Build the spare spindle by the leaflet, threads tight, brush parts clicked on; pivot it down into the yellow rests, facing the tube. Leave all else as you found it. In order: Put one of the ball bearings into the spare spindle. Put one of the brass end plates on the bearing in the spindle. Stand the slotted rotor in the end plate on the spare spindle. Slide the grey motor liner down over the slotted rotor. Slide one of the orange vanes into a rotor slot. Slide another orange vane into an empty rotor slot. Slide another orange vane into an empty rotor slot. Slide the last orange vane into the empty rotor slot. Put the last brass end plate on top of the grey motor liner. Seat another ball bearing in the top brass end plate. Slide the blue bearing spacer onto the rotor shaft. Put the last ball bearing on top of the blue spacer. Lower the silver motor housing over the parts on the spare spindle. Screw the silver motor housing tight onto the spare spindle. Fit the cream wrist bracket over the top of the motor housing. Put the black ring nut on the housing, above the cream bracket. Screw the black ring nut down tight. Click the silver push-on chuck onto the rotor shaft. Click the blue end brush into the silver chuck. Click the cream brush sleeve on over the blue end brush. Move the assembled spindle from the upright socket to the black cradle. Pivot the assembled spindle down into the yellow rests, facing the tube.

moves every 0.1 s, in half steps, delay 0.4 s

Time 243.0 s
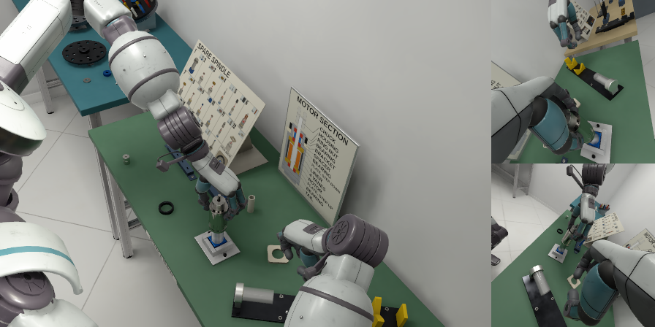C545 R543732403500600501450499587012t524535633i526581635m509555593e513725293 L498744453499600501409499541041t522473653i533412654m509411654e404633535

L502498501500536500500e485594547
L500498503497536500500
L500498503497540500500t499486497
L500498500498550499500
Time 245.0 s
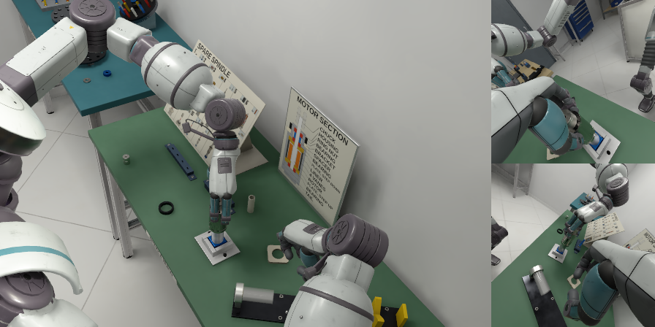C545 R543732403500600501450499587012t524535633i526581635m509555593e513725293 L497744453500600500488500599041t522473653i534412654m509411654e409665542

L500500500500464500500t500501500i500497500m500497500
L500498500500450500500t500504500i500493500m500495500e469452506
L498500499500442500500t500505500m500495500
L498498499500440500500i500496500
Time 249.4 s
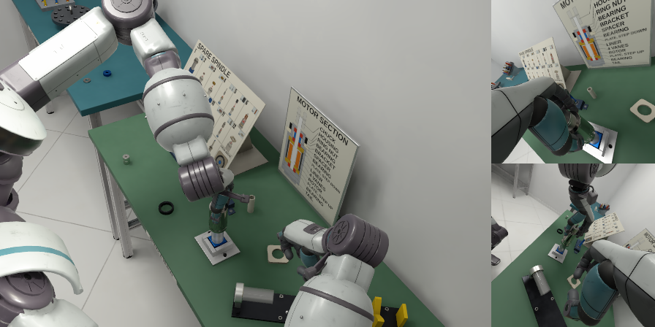C545 R543732403500600501450499587012t524535633i526581635m509555593e513725293 L498744453499600500473500404043t522475653i534412654m509411654e439642515

L500498500497592497500e409506560
L499498502497592497500
L499498502496588499500e425494537
L500498500496582499500
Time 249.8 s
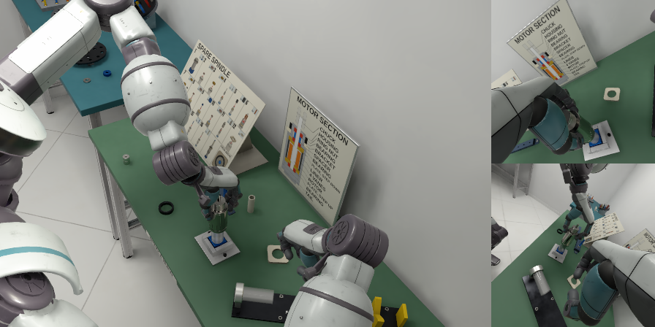C545 R543732403500600501450499587012t524535633i526581635m509555593e513725293 L498744453499600501420499440041t522473653i533412654m509411654e424639526

L500498500496566499500e468474504
L500498500496548499500
L500498500496540499500e496460483
L501498498497536500500e510440466
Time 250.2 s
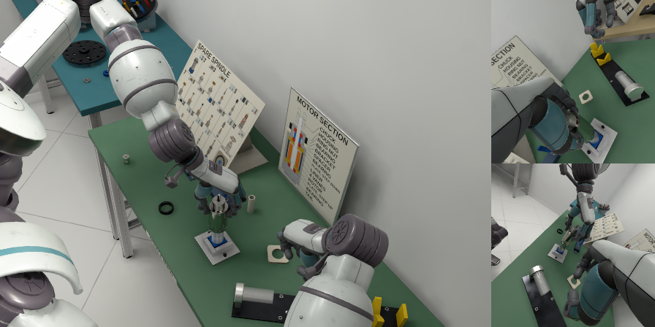C545 R543732403500600501450499587012t524535633i526581635m509555593e513725293 L498744453499600502400499503041t522473653i533412654m509411654e408639536

L503496500497534500500e513450469
L503496500498534499500e501498498
L502498501498534499500e489550529
L500498503500534500500e485590547
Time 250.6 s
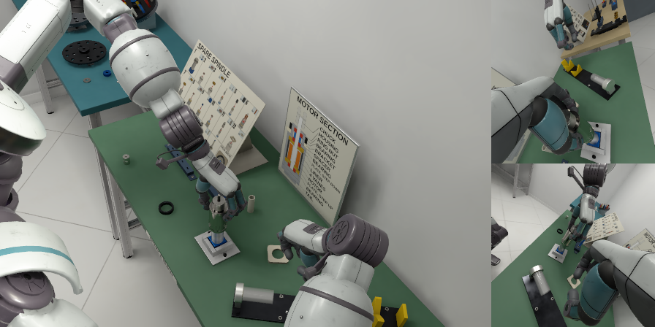C545 R543732403500600501450499587012t524535633i526581635m509555593e513725293 L497744453499600501410499543041t521473653i533412654m509411654e404632535

L502498501499534502500
L502498501497534500500
L502498501498544499500
L500498500498556499500e510590519
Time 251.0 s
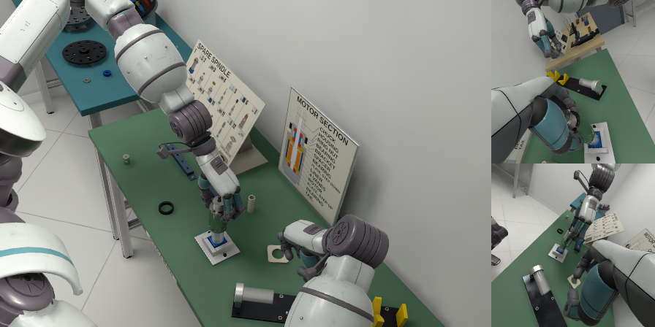C545 R543732402500600501450499587012t524535633i526581635m509555593e513725293 L497744452500600501423499564041t522474653i533413654m509411654e405631534

L500498500497558500500
L502498501499546502500
L501498498499536502500
L501498498499532502500
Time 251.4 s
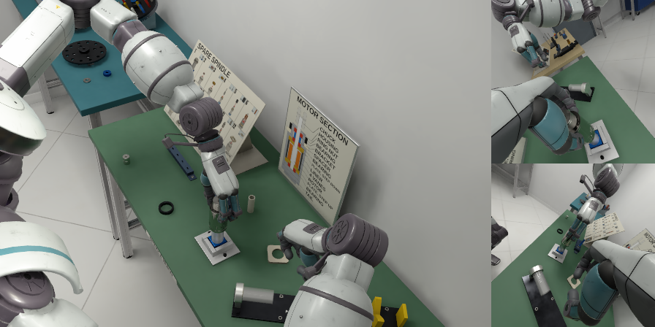C545 R543732403500600501450499587012t524535633i526581635m509555593e513725293 L497744453500600501444499583041t522474653i533413654m509411654e403649542

L500498500500526500500
L500498500500514500500
L500498500
hold
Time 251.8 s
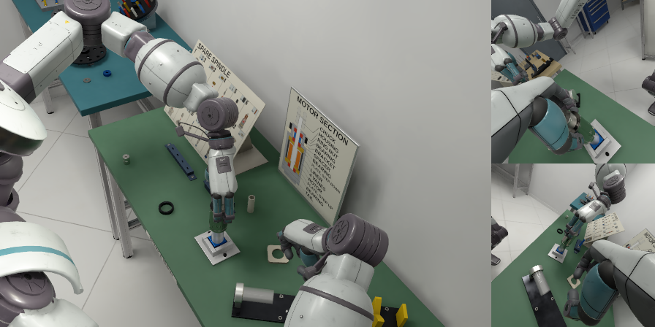C545 R543732403500600500450499587012t524535633i526581635m509555593e513725293 L497744453500600500477500597041t522474653i533413654m509411655e407662543

hold
L500498500500498503500t500492499i500503500m500504499
Lt500499500i500501500m500501500
L500498500500496500500t500501500i500499500m500499500
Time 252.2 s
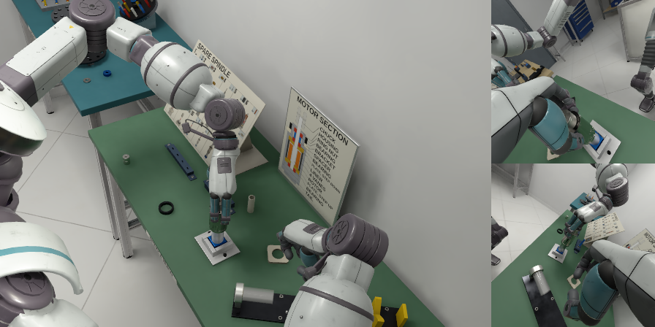C545 R543732403500600501450499587012t524535633i526581635m509555593e513725293 L497744453500600500489500599041t522474653i533412654m509411655e409665542

L500500500500492500500
L500500500500478500500t499500500i500499500m500499500
L500500500500462500500t499500500i500498500m500498500
L500498500500448500500t500504500i500495500m500495500e469456506
L498498499500442500500t500505500i500493500m500494500
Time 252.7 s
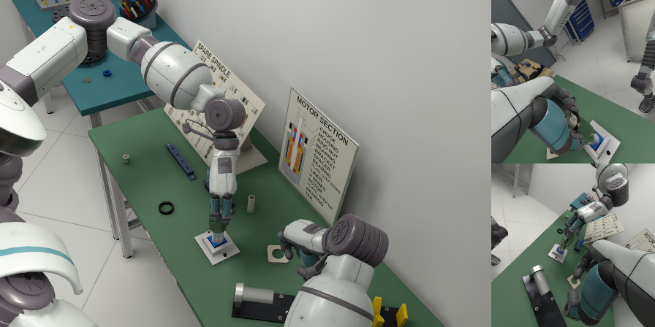C545 R543732403500600501450499587012t524535633i526581635m509555593e513725293 L498744453500600500487500599044t523476654i534412655m509411655e409665542

L498498499500440500500i500495500m500496500e481418489
L498500499500446500500t500501500
L500500500501454498500
L498500499500458500500
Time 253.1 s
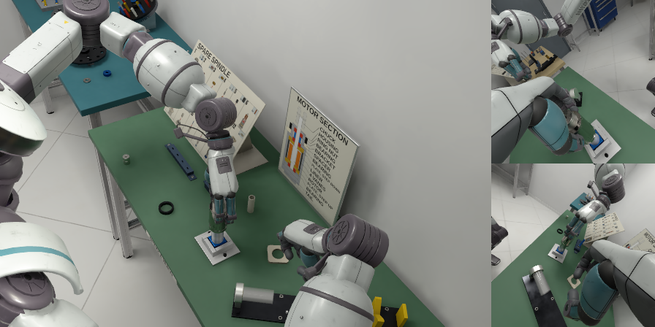C545 R543732403500600501450499587012t524535633i526581635m509555593e513725293 L498744453499600500462500593048t522477654i534409655m509408655e405660543

L498500499500458500500e500466487
L496500499502456501500e492518509
L499502502502452501500e490558525
L500502503501448498500e493580528
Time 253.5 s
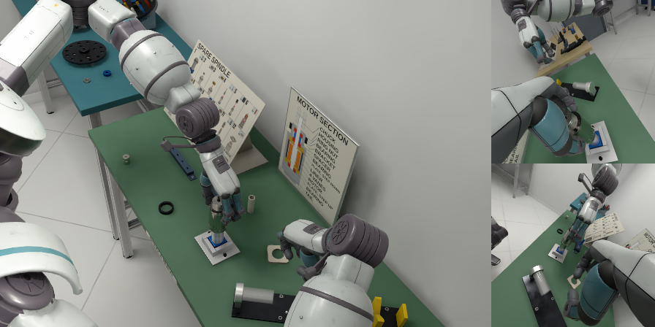C545 R543732402500600501450499587012t524535633i526581635m509555593e513725293 L498744453499600500429499571056t522480654i534404655m509404655e403643540

L502500501501444498500e502574520
L502500501503434500500
L503500500503424500500
L503498497503416500500e567510472
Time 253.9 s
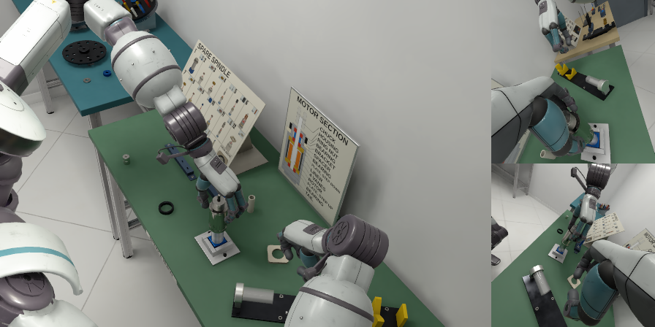C545 R543732402500600501450499587012t524535633i526581635m509555593e513725293 L497744452498600500410498544055t522480654i534404655m509404655e402644541

L500502497504410501500
L502502501504408501500e595498448
L502504501503408503500
L500502500505410504500e594506440
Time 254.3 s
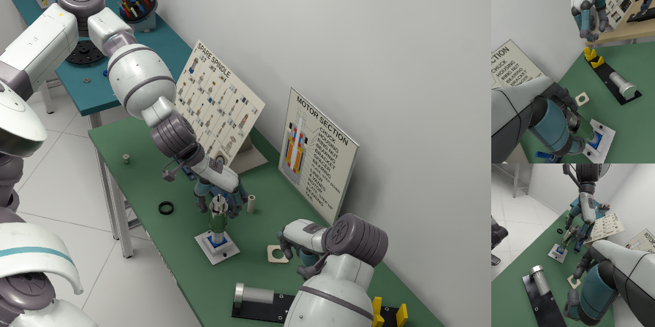C545 R543731403500600501450499587012t524535633i526581635m509555593e513726294 L498743453499600499400499497055t522480654i534404655m509404655e405655542

L498502499505410504500e590508435
L498500499505416504500e578486434
L498504499503426505500e565458431
L500496500505442504500e547444440
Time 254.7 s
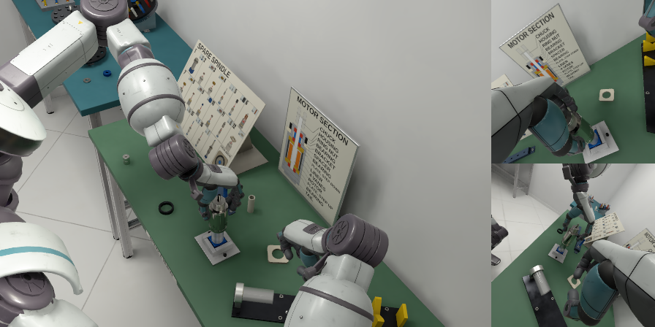C545 R543732403500600500450499587012t524535633i526581635m509555593e513725293 L498743453500600498424499436055t522480654i534404655m509404655e422656533

L497498500505458504500e532466459
L497498500502468504500e522472467
L500500500500470503500e518468468
L500500500502482501500
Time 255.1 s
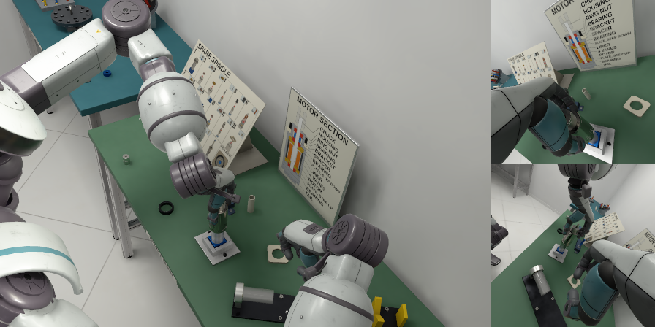C545 R543732403500600500450499587012t524535633i526581635m509555593e513725293 L498744453501600498474499403055t522480654i534404655m509404655e437653521

L500500500502494501500
hold
L500500500
Lt500497500i500502500m500502500
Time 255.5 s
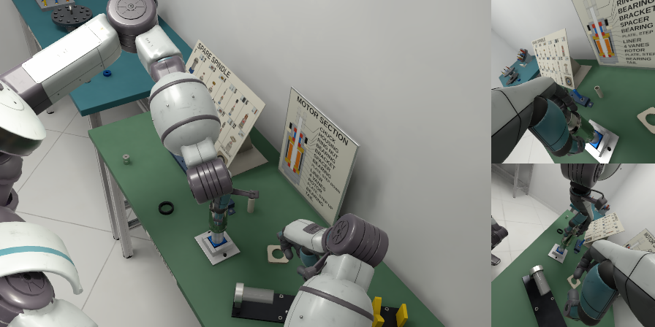C545 R543731403500600500450499587012t524535633i526581635m509555593e513725293 L498744453500600500502500400055t522480654i534404655m509404655e443646513

L500500500500502500500t500494500i500505500m500506500
Li500505500
L500500500500504500500t499495500i500505500m500506500
Lt499500500i500505500m500506500
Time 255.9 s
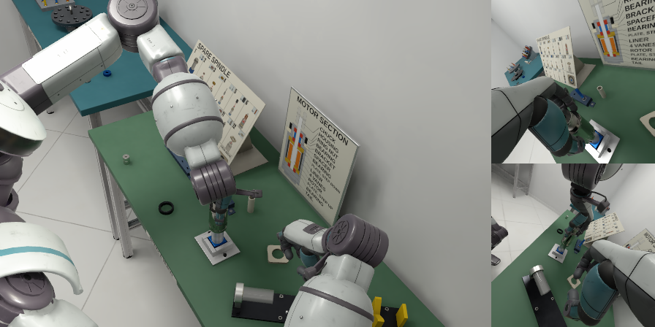C545 R543732403500600501450499587012t524535633i526581635m509555593e513725293 L498744453500600500505500400055t522480654i534404655m509404655e443645512

L500500500500504500500i500505500m500501500
L500500500500508500500t500497499i500501500m500502499
L498500499500522500500t500490498i499502499m500503498e491488505
L498500499500540500500t501485497i499504499m499506498
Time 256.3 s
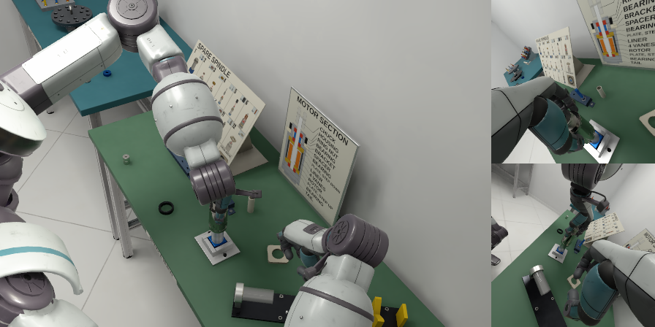C545 R543732402500600501450499587012t524535633i526581635m509555593e513725293 L498744453500600500503500400045t522476654i534410655m509410655e443645513

L500500500498562499500t501484497i499506499m499507498e464482528
L500500500498582499500i500507499
L500498500498590499500e433482553
L500498500497592497500
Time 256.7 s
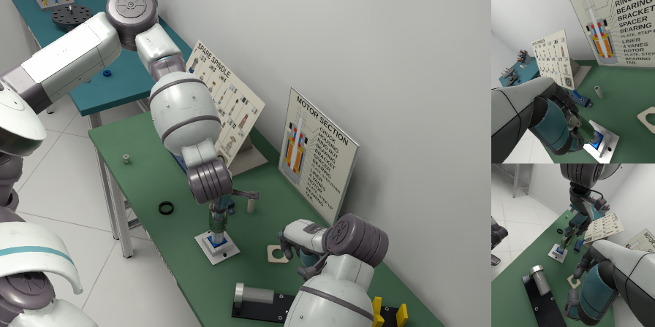C545 R543732403500600501450499587012t524535633i526581635m509555593e513725293 L498744453500600500495500400044t522475653i534411655m509411655e442644513

L500498500496592499500e412498565
L499498502496592499500e406498563
L498498499497592497500
L498498499497592497500e414506551
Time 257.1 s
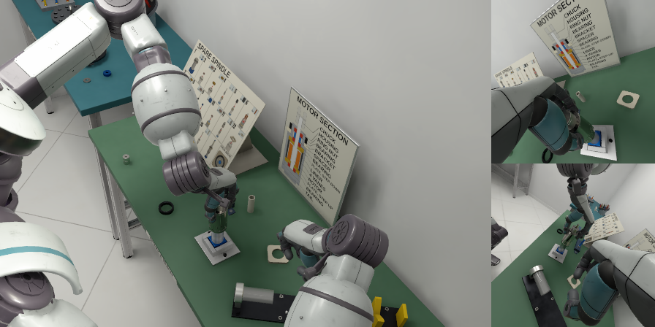C545 R543732403500600501450499587012t524535633i526581635m509555593e513725293 L498744453499600501443500418042t522474653i534411655m508411654e433641521

L500498500496588499500
L499498502496582499500e448480516
L500498500496568499500
L501498498496550499500
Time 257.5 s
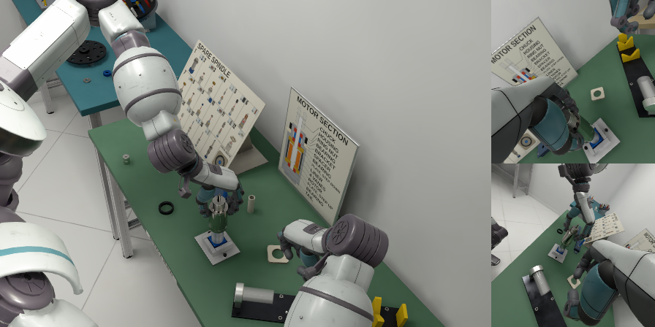C545 R543732403500600501450499587012t524535633i526581635m509555593e513726293 L498744453499600502404499471042t522474653i534412655m508412654e415640533

L501498498494540501500
L500498500497536500500t500486497m501507498e506452474
L500498500498534499500e507470482
L503498500500536500500e495516512
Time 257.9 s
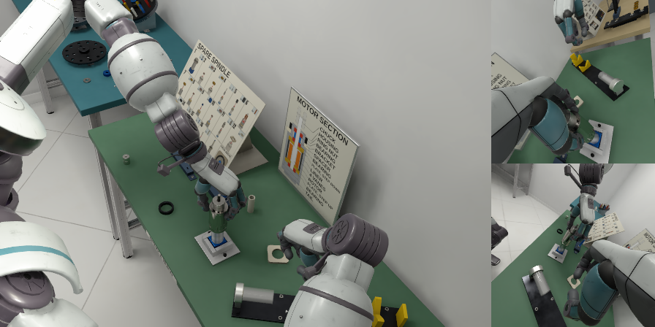C545 R543731403500600501450499587012t524535633i526581635m509555593e513725293 L497744453499600502405499530042t522474653i534412655m508412654e405636537

L503498500500538500500e489566535
L502498501499538502500e485598547
L500498503497538500500
L499498502498538499500
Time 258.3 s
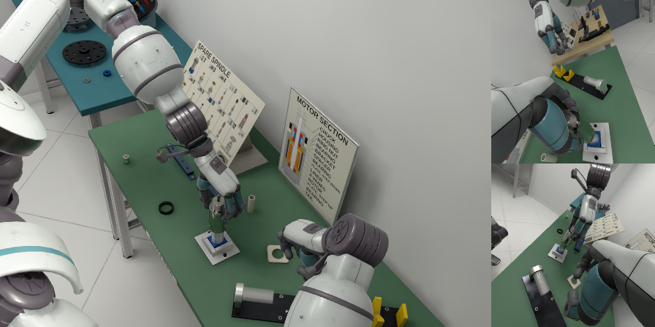C545 R543732403500600501450499587012t524535633i526581635m509555593e513725293 L497744453500600500417500556042t522474653i534412655m509412654e405629533

L500498500500546500500
L501498498500554500500e519570508
L502498501499550502500
L502498501499542502500
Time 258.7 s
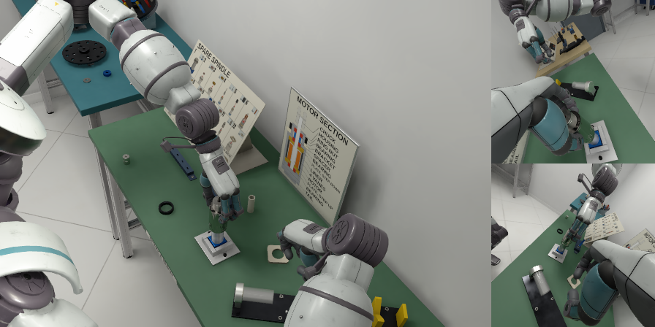C545 R543732403500600500450499587012t524535633i526581635m509555593e513725293 L497744453499600500436499576042t522474653i534412655m509412654e403646541

L500498500500536500500
L498498499500532500500e521520494
L498498499500522500500
hold
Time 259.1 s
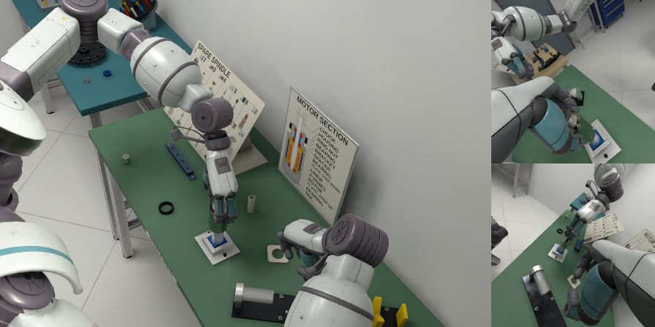C545 R543732403500600501450499587012t524535633i526581635m509555593e513725293 L497744453500600500466500594042t522474653i534412655m509412654e405660543

hold
Lt497485497i498507498
Lt497488498i499505499m500505499
Lt499496500i500502500m500502500
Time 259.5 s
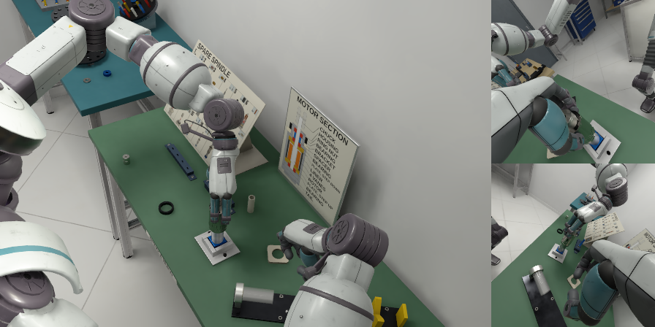C545 R543732403500600500450499587012t524535633i526581635m509555593e513725293 L498744453500600500488500599042t523474653i534412655m509412654e409665542

L500498500502498501500t501500500i501500500m500499500
L500498500502496501500t500501500i500499500
L500498500500496500500i500499500
L500500500t500501500i500499500m500499500
L500500500500496500500t500502500i500497500m500497500
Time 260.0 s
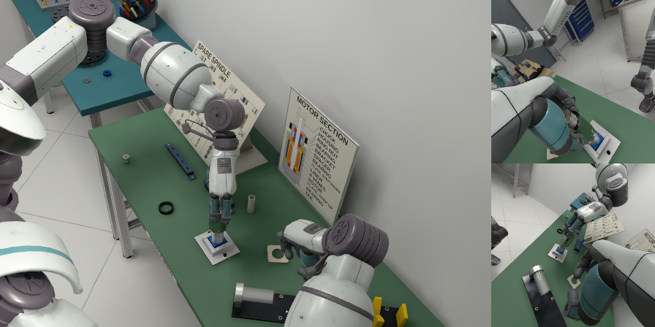C545 R543732403500600501450499587012t524535633i526581635m509555593e513725293 L497744453500600500488500599043t523475653i534411655m509412655e409665542

L500500500500482500500t500505500i500494500m500493500
L500500500500466500500t499505500e476474506
L500500500500450500500t498502500
L498498499500438500500m500499500e470428499
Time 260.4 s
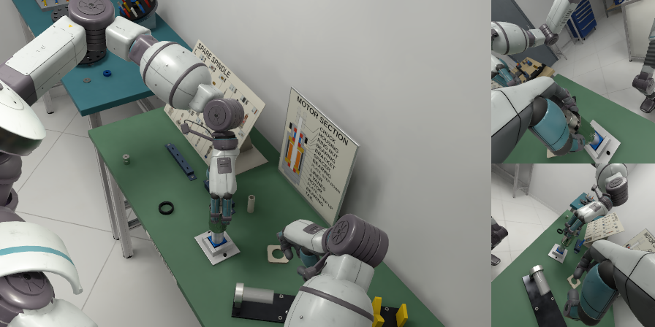C545 R543732403500600501450499587012t524535633i526581635m509555593e513725293 L497744453500600500485500599046t523477653i534410655m509410655e409664542

L498498499500438500500t499499500
L500496497500446500500i499500500
L500498497498452499500t500499500
L500500500500458497500e497444482
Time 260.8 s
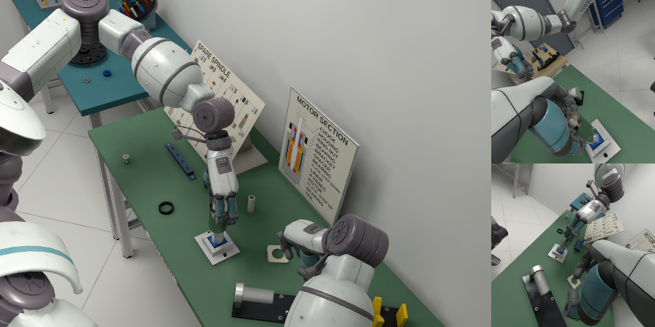C545 R543732403500600501450499587012t524535633i526581635m509555593e513725293 L498744453499600500458499591056t522481653i534404655m509404655e405659543

L500500500501466498500e494484498
L498502499502470501500e495518509
L499500502502472501500
L500500503500480500500
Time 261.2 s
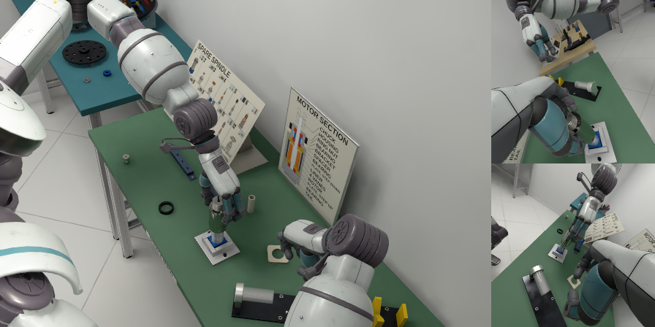C545 R543732402500600501450499587012t524535633i526581635m509555593e513725293 L498744452499600499426500567056t522480653i533404655m509404655e403642539

hold
hold
L501500498501500498500
hold
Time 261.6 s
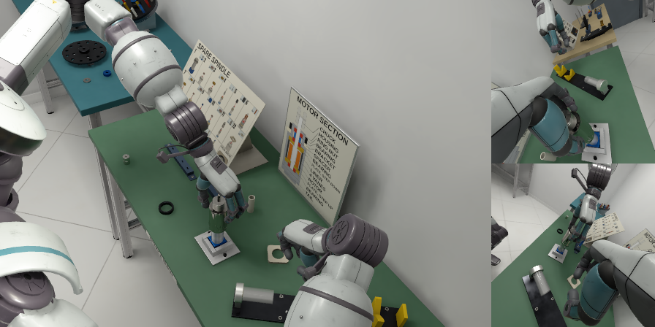C545 R543732403500600501450499587012t524535633i526581635m509555593e513725293 L498744453499600500413499549055t522480653i533404655m509404655e402642540

hold
Li500501500m500501500
Lt500496500i500505500m500505500
Lt500495500
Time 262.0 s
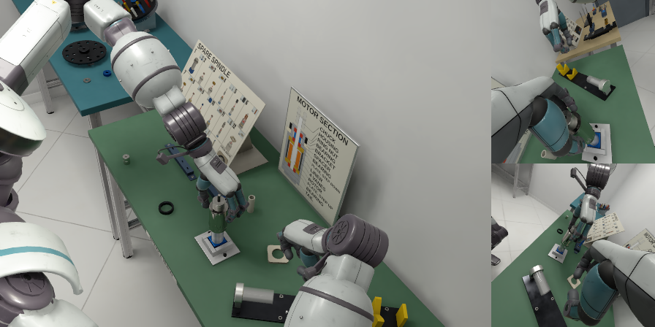C545 R543732403500600501450499587012t524535633i526581635m509555593e513725293 L498744453500600500412500547055t522480653i533404655m509404655e401642540

Li500506500m500505500
Lt499496500i500506500m500505500
Lt499501500i500506500m500505500
L500500500i500506500m500505500
Lt500491499i500504499m500504499
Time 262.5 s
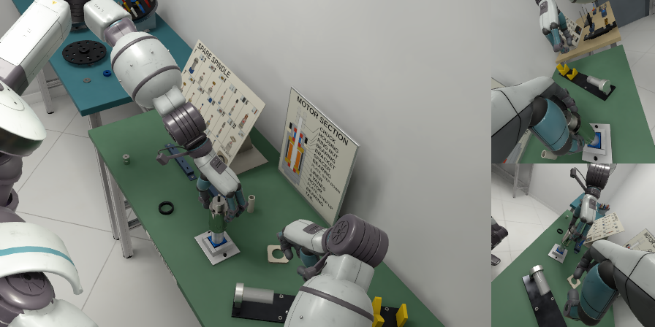C545 R543732403500600501450499587012t524535633i526581635m509555593e513725293 L498744453500600500412500548048t522477653i533409655m509408655e402642540

Lt502477496i499509498m500508497
Lt503466491i498514496m499513495
Lt503466491i498515496m499514495
Lt503466490i498517495m499517494
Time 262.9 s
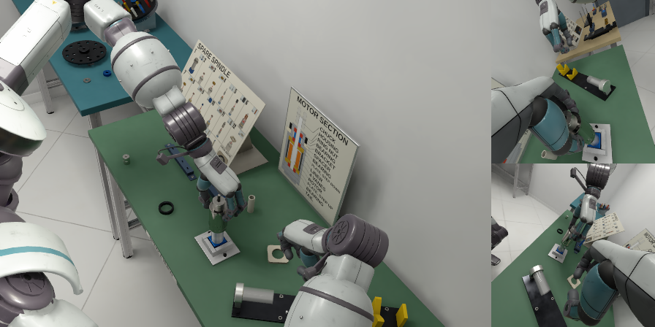C545 R543732402500600501450499587012t524535633i526581635m509555593e513725293 L498744452500600500412500548044t521478654i534414655m509412655e402642540

Li498518495
L500500500
hold
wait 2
L500500500500504500500e497504503
